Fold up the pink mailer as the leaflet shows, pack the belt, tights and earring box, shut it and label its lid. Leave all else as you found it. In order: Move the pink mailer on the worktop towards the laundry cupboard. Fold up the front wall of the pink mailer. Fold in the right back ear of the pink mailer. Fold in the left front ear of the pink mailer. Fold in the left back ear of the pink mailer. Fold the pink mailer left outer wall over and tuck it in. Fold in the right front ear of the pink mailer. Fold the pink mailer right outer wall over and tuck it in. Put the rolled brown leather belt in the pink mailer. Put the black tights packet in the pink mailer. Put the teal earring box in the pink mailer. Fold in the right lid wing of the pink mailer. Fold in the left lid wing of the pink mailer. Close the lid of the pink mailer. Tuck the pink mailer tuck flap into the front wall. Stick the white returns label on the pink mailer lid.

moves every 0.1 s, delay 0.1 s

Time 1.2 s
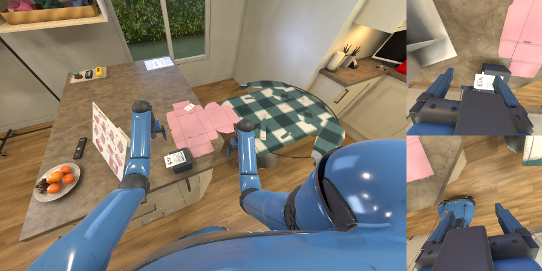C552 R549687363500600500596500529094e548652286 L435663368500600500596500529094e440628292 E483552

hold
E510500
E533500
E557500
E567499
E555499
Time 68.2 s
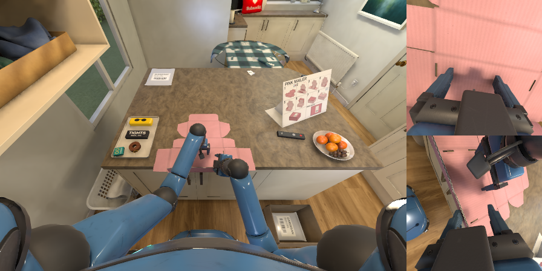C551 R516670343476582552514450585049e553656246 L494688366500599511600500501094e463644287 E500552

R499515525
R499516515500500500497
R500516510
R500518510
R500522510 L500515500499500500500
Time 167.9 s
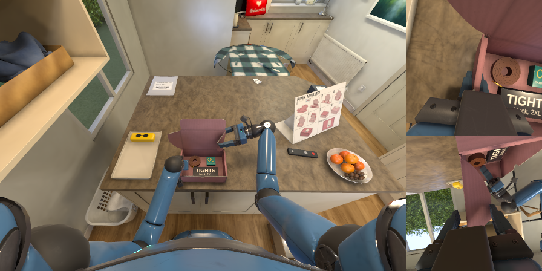C551 R518649361406534498503501400070e560645286 L469691347500589546600500499013e446656246 E500552

R500500501
R500501501500500500460
R500501501500500500490
R500500501499500500463
R500500501
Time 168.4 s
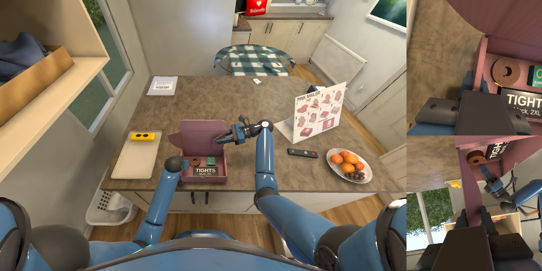C551 R517649361406534496504501400016e560645286 L469691347500589546600500499013e446656246 E500552

hold
hold
hold
hold
R500501501
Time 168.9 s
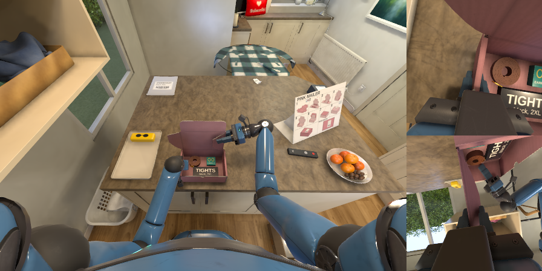C551 R517648361406534496504500400010e560645286 L469691347500589546600500499013e446656246 E500552

hold
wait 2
L500502501502499500517
L500498501
L500497501
R500501500500501499500 L500494501
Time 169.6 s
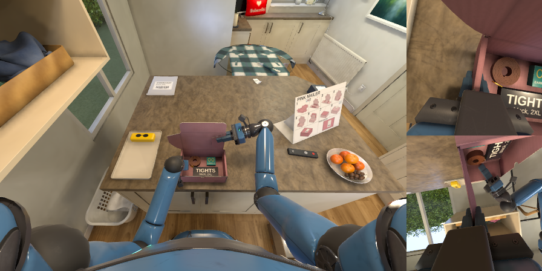C552 R517648361406534496505500400009e560645286 L469691347500589546600500499013e446656245 E500552

L500478500501500500500
L500461500
L500460500
L499467500499499499540
L495473500495496495500
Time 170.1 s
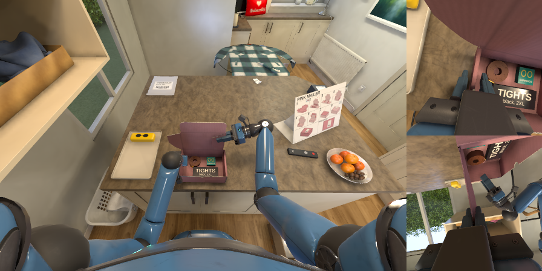C552 R517648361406534496504500400009e560645286 L469678347500588547600500499030e447656248 E500552

L489476500491492491500
L481482500486488486500
L476488500483484482500
L473492500487482478500
L472494499492482476500
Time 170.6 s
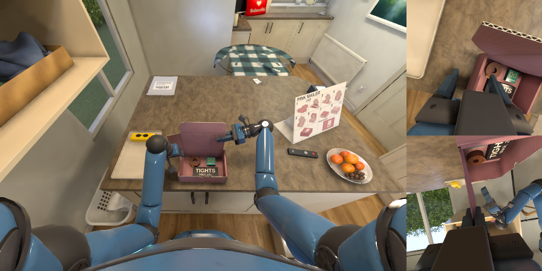C552 R517648361406534496504500400009e560645286 L460666347516595529595477523070e446654263 E500552

L472495499494481475500
L472494501493480474500
L475494507491480473500
L480493514488481472500
L488493521483483472500
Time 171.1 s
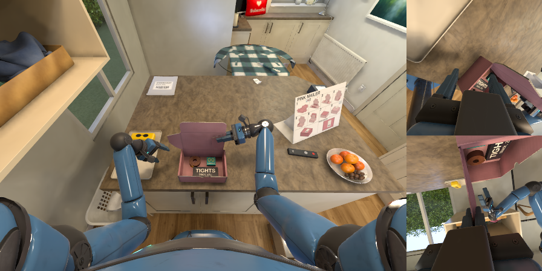C551 R517648361406534496504500400009e560645286 L446663349551582527558444559070e437653267 E500552

L496493526479485472500
L502494528477488474500
L504494527475490477500
L505494527473492479500
L505494527473494481500
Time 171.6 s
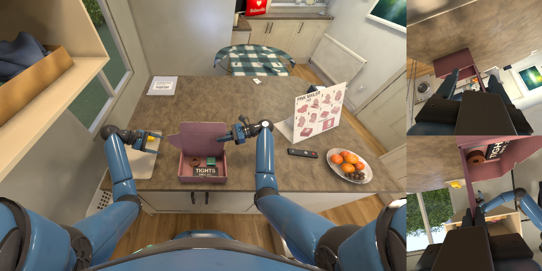C552 R517648361406534496504500400009e560645286 L445659362581558512515460591070e427643286 E500552

L506494527474496482500
L506495526475497484500
L509497525483497489500
L513499523492497494500
L519503515497498498500
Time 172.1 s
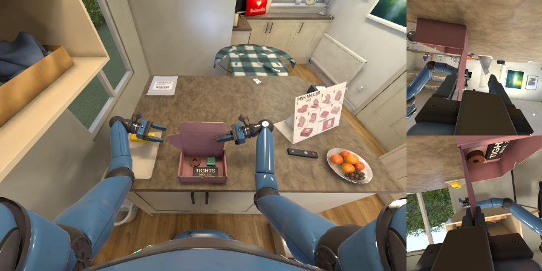C552 R517648361406534496504500400009e560645286 L449656377594535498502499600070e423629304 E500552

L523506506
L516506501
L505503500
hold
L500500500
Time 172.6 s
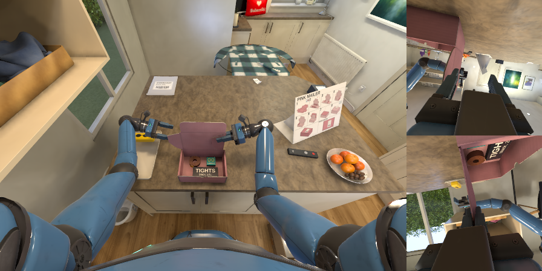C552 R517648361406534496504500400009e560645286 L456658380594534499501500600070e425630305 E500552

L501500499
L505502492
L509504484
L506503474
L502500467
